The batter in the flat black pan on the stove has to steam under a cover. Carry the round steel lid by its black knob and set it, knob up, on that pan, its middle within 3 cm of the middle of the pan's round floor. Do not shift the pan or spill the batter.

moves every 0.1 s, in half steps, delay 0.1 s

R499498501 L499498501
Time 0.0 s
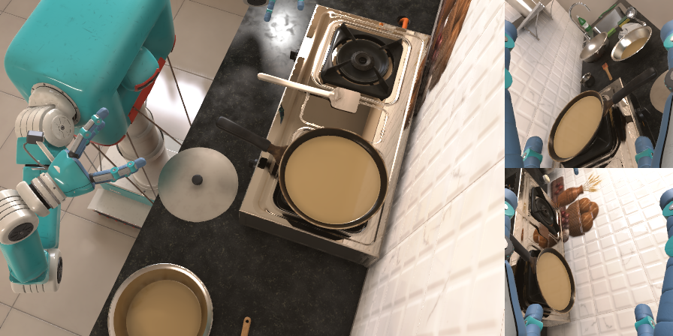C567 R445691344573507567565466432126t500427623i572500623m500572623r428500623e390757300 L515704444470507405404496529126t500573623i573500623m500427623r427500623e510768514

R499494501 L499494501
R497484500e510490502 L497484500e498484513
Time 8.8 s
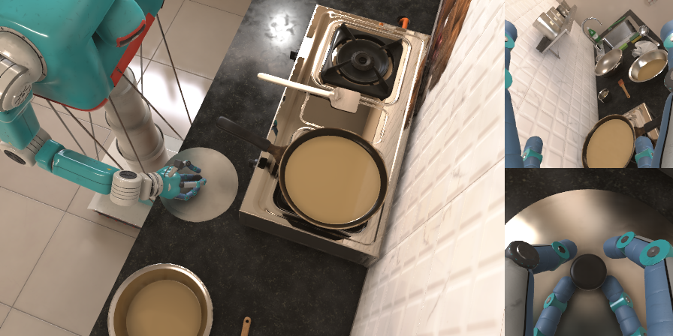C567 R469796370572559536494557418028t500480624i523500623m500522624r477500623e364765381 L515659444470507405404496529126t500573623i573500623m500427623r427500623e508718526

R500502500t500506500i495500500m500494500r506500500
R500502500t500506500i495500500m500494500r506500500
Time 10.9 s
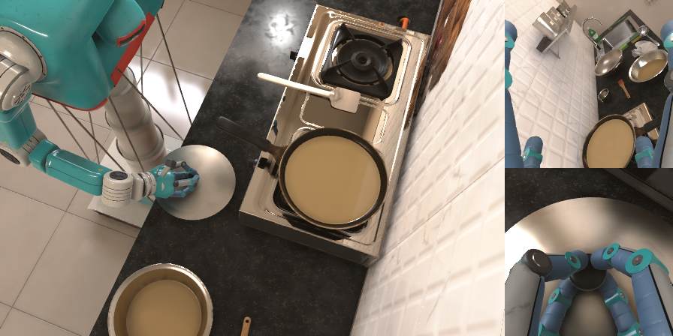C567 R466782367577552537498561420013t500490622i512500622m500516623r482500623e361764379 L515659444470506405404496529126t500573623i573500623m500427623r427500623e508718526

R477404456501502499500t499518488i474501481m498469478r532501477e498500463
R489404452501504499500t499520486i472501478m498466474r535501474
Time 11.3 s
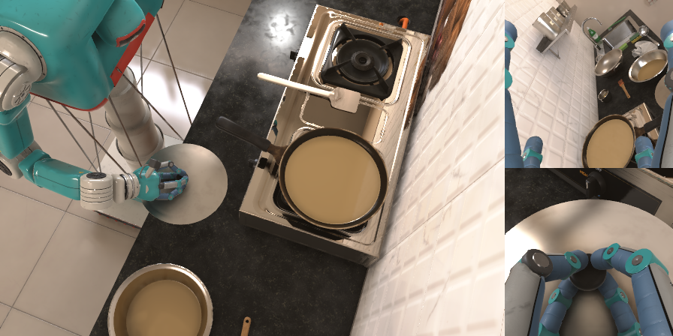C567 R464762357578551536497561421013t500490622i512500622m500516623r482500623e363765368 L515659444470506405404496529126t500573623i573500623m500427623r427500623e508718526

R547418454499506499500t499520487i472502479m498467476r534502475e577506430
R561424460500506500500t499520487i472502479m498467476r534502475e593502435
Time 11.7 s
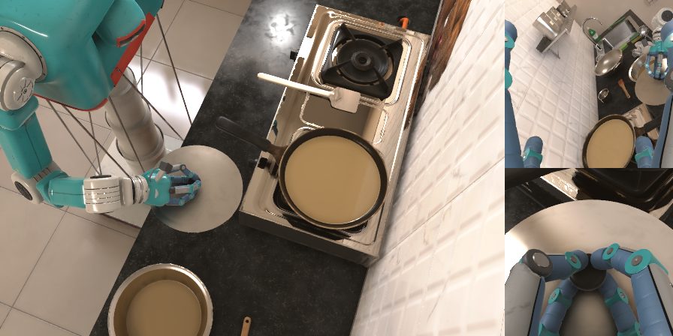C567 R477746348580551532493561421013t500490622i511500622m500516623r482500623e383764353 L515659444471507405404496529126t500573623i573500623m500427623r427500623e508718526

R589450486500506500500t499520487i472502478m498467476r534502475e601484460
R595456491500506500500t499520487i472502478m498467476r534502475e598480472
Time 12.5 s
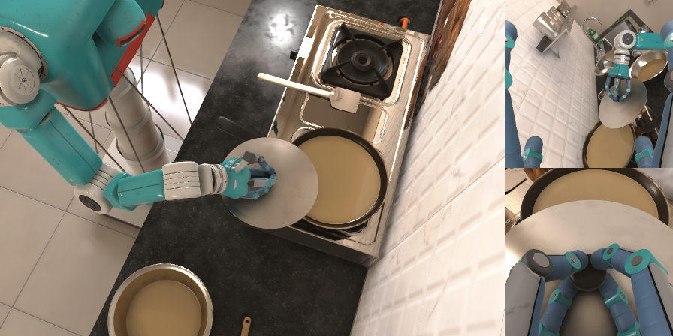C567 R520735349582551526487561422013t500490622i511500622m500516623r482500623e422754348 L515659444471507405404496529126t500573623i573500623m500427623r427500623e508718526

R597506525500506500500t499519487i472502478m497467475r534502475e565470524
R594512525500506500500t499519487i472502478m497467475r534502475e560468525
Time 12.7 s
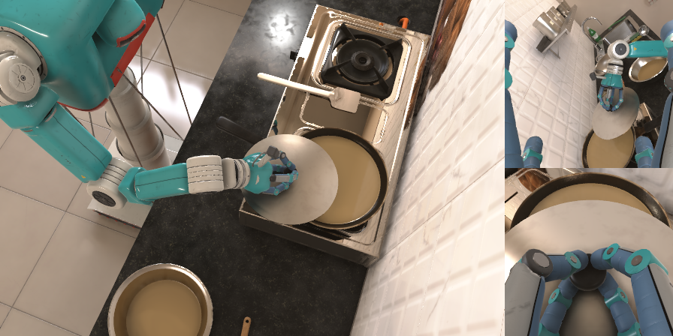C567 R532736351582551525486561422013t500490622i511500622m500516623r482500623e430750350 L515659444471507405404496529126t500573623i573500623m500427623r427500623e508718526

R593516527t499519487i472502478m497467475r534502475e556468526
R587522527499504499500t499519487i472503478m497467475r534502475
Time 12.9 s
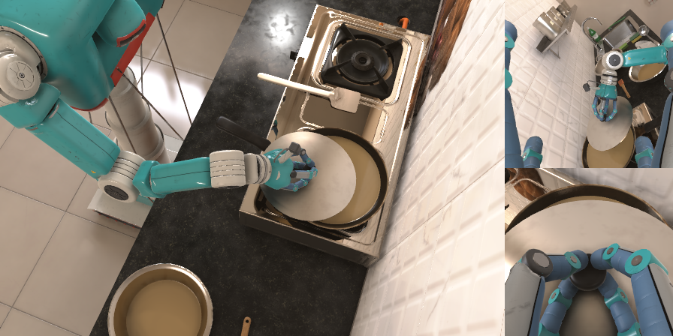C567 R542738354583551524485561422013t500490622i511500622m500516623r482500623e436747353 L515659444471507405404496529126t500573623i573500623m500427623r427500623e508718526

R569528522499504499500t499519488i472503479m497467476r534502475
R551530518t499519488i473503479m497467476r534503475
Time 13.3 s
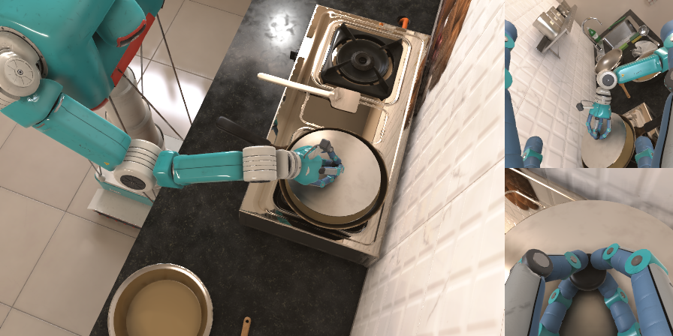C567 R555744358583551522483561422013t500490622i511500622m500516623r482500623e443742356 L515659444470507405404496529126t500573623i573500623m500427623r427500623e508718526

R500510503t499519488i473503479m497467476r534503475
Rt499519488i473503479m497467475r534503475
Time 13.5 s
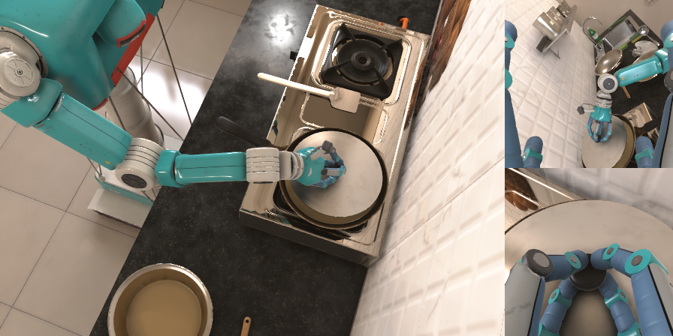C567 R555746358584551522483561423013t500490622i511500622m500516623r482500623e442742356 L515659444470507405404496529126t500573623i573500623m500427623r427500623e508718526

Rt499518488i473503479m497467475r534503475
Rt499518488i473503479m497467475r534503475
Rt499518488i473503479m496467475r534503475
Rt499518488i473503479m496467475r534503474
Rt499518488i473503479m496467475r534503474
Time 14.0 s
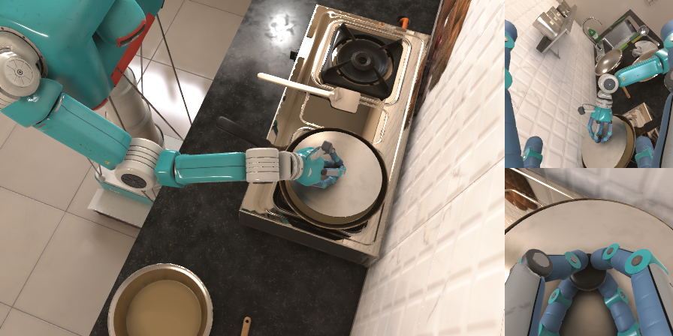C567 R555746358584551522483561423013t500490622i512500622m500516623r483500623e442742356 L515659444470507405404496529126t500573623i573500623m500427623r427500623e508718526

Rt499518488i473503479m496467475r534503474
Rt499518488i473503479m496467475r534503474
Rt499518488i473503479m496467475r534503474
Rt499518488i473503479m496467475r534503474
Rt499518488i473503479m496467475r534503474
R497500500t499518489i473503479m496467475r534503474
R497508500501500499500t499518489i473503479m496467475r534503474
R497516500503500494500t499518489i473503479m496467475r534503474
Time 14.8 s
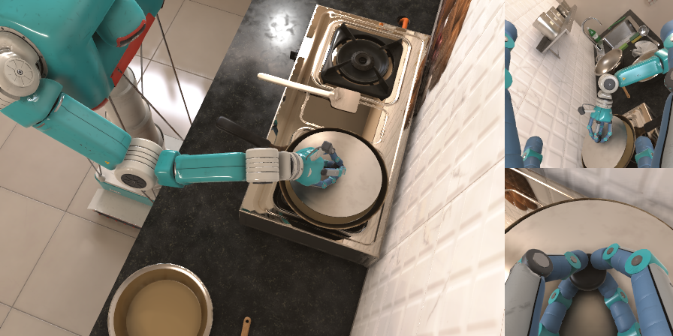C567 R555747358584550522483561423013t500490622i512500622m500516623r483500623e442743356 L515659444470507405404496529126t500573623i573500623m500427623r427500623e508718526

R497520500503500494500t499518489i473503479m496467475r534503474
R497520500503500497500t499517489i473504479m496467475r534503474
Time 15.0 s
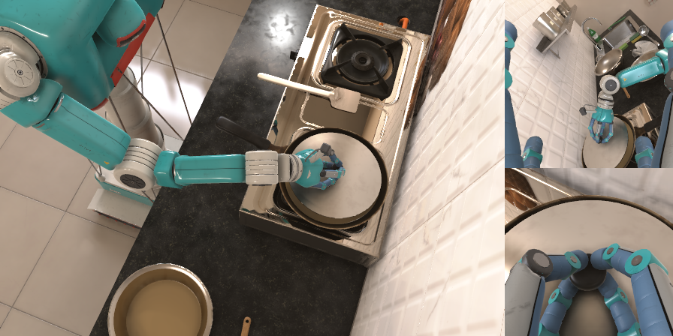C567 R555749358585548522485562423013t500490622i512500622m500516623r483500623e441744357 L515659444470507405404496529126t500573623i573500623m500427623r427500623e508718526

R497516500t499517489i473504479m496467475r534503474
R497514500t499517489i474504480m496467475r534503474
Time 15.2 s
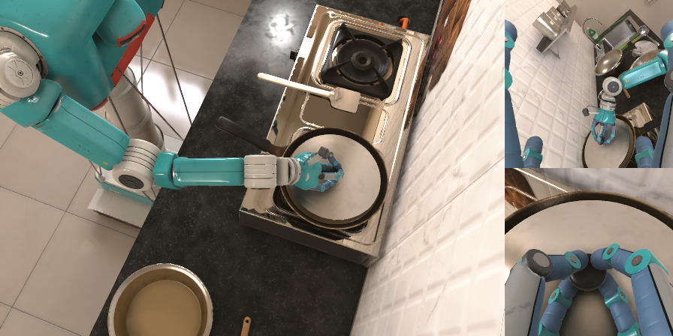C567 R555752358585548523485563424013t500490622i512500622m500516623r483500623e440745357 L515659444470507405404496529126t500573623i573500623m500427623r427500623e508718526

R496512501t499517489i474504480m496467475r534503474
R496508501t499517489i474504480m496467475r534503474
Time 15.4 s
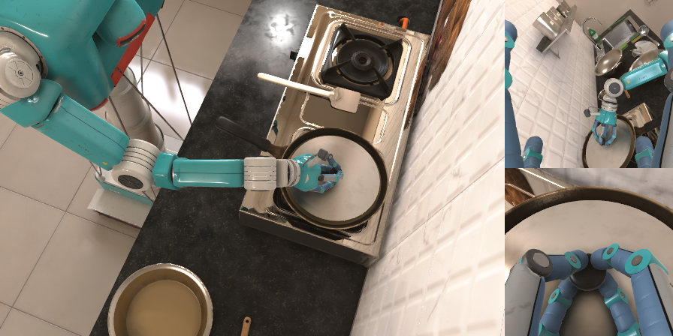C567 R555754358585548523485563424013t500490622i512500622m500516623r483500623e440745357 L515659444470507405404496529126t500573623i573500623m500427623r427500623e508718526

R499506501t498517489i474504480m496467475r534503474
R499504501t498517489i474504480m496467475r534503474
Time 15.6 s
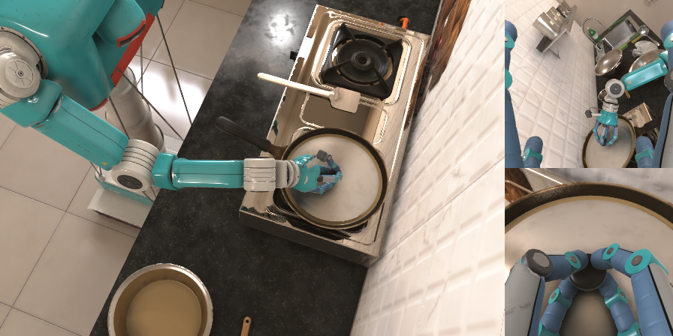C567 R555754358585547523485563424013t500490622i512500622m500516623r483500623e439745357 L515659444470507405404496529126t500573623i573500623m500427623r427500623e508718526

Rt498517490i474504480m496467475r534504474
R497500500500500500500t498517490i474504480m495467475r534504474
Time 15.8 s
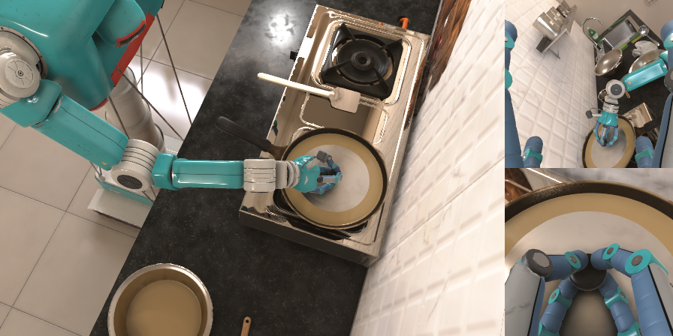C567 R555755358585547523485563424013t500490622i512500622m500516623r483500623e439745357 L515659444470507405404496529126t500573623i573500623m500427623r427500623e508718526

Rt498517490i474504480m495467475r534504474
Rt498517490i474504480m495466475r534504474
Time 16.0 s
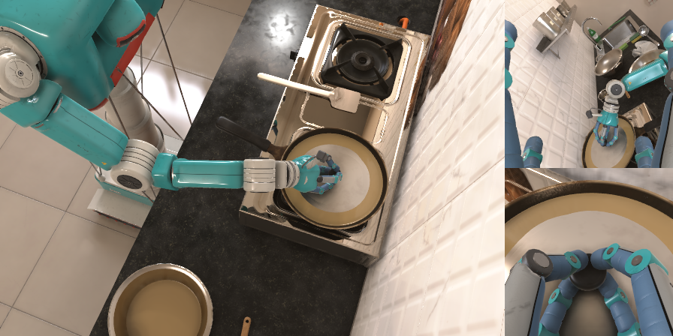C567 R555755358585547523485564424013t500490622i512500622m500516623r483500623e439745357 L515659444470507405404496529126t500573623i573500623m500427623r427500623e508718526

Rt499509495i486502491m498481489r520502489
R500498500t500500499i499500500m500499500r501500500
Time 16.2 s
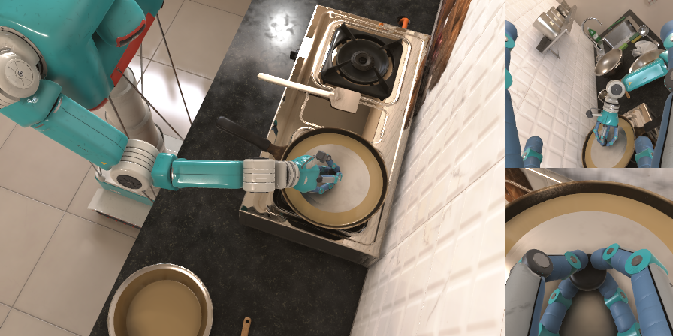C567 R555755358585547523485564424013t500489622i512500622m500516623r483500623e439745357 L515659444470507405404496529126t500573623i573500623m500427623r427500623e508718526

Rt500499500i502500500m500501500r499500500
R499496501t500498500i503500500m500502500r498500500
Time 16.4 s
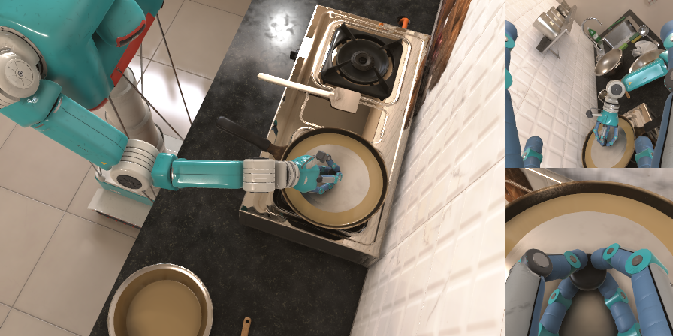C567 R555755358585547523485564424016t500488623i512500622m500518623r481500623e439745357 L515659444470507405404496529126t500573623i573500623m500427623r427500623e508718526

R497496500t500497500i504500500m500503500r497500500
R499494499t500490500i509500500m500507499r493500499e501500507
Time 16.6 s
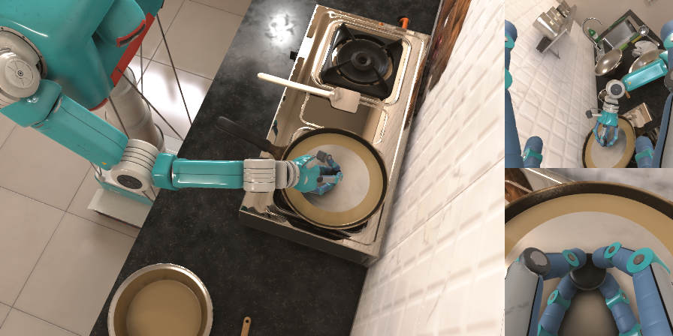C567 R555755358585547523485564424018t500487623i514500622m500519623r480500623e439745357 L515659444470507405404496529126t500573623i573500623m500427623r427500623e508718526

R497490500t500481500i517500501m500518499r483500499
R497488503t500476500i523500501m500528498r472500498
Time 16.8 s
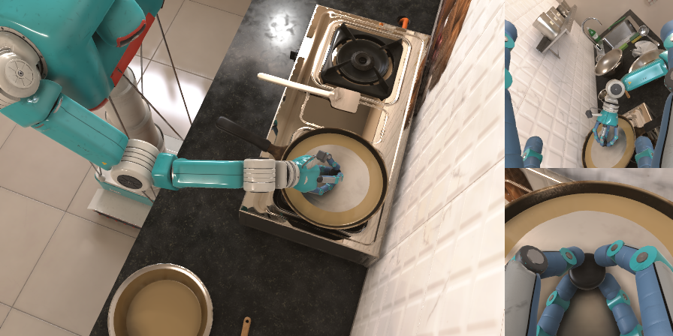C567 R555754357585547523485563424027t500481623i519500622m500522623r477500623e440745358 L515659444470507405404496529126t500573623i573500623m500427623r427500623e508718526

R497488500t500473500i527500501m500537497r469500499
R496488499t500473500i529500500m500543494r468500499
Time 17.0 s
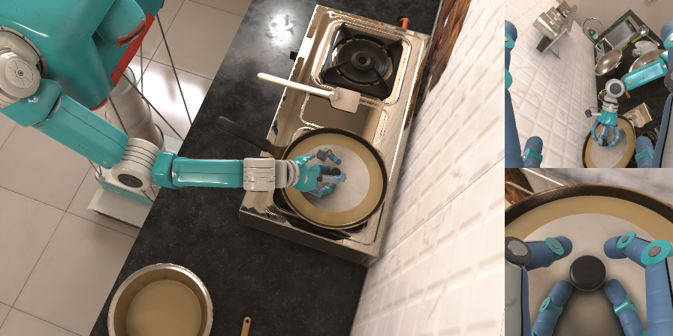C567 R555753358585547523485564424058t500465623i532500623m500536622r462500622e440745358 L515659444470507405404496529126t500573623i573500623m500427623r427500623e508718526

R493490498500500503500t500475501i529500500m500547491r462500497
R492488497t500476500i527500499m500544488r463500493
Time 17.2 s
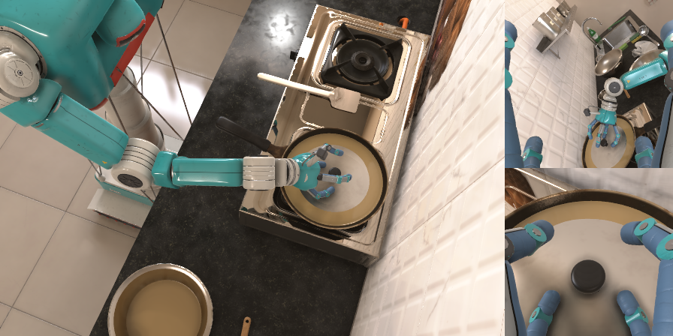C567 R554750358586547523486563424093t500448623i550500624m500554621r446500623e440745357 L515659444470507405404496529126t500573623i573500623m500427623r427500623e508718526

R487486496500500506500t500484500i518500499m500537487r469500491
R482480493500500508500m500529485
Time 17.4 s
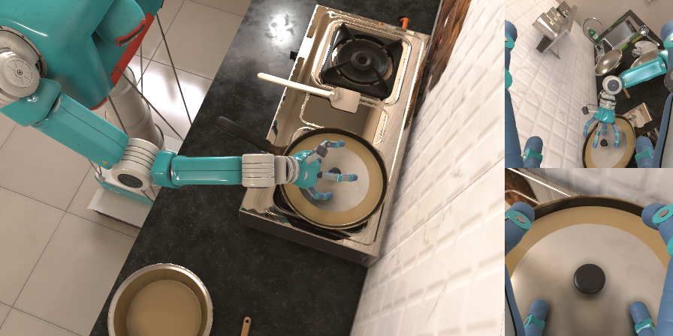C567 R553747358585547523486563424126t500433624i567500624m500575620r425500622e440744357 L515659444470506405404496529126t500573623i573500623m500427623r427500623e508718526

R473466490500502508500t500497500m500518490r493500496
R462444490500502506500m500499502r510500506
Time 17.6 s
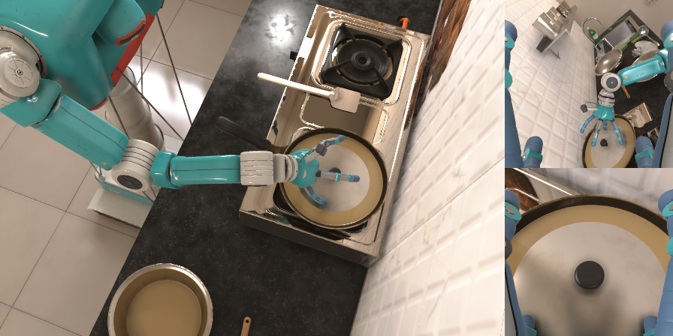C567 R551746357583550522483562423126t500428624i572500623m500593610r412500615e440744355 L515660444470507405404496529126t500573623i573500623m500427623r427500623e508718526

R451434489500500506500m500482512r514500507e495500486
R442434486498500507500m500478514r513500506e493500484
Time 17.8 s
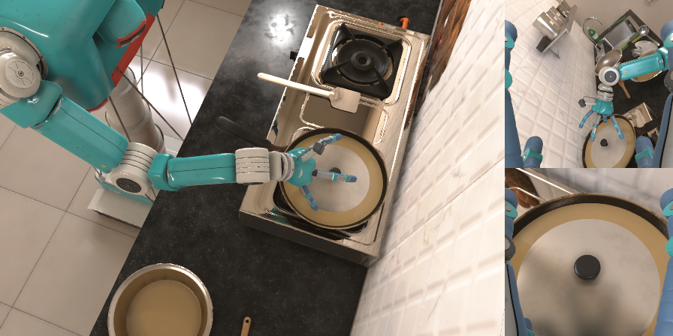C567 R547739356582552522481561423126t500427624i573500623m500594611r417500619e439745354 L515659444470507405404496529126t500573623i573500623m500427623r427500623e508718526

R441438485498500507500m500483509e493498479
R445448486497500506500e492498477
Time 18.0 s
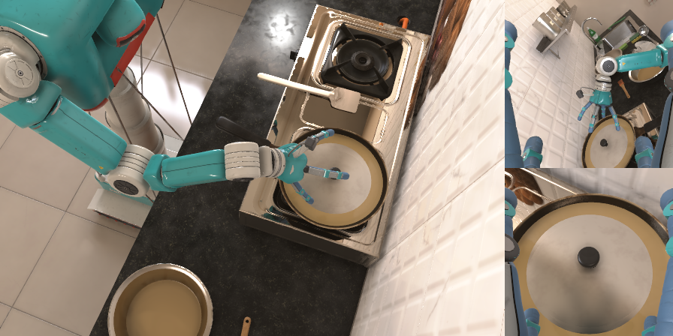C567 R540733354581555521480560423126t500427624i573500623m500579620r425500622e438744351 L515659444470506405404496529126t500573623i573500623m500427623r427500623e508718526

R454456487499500504500e495496480
R465466492
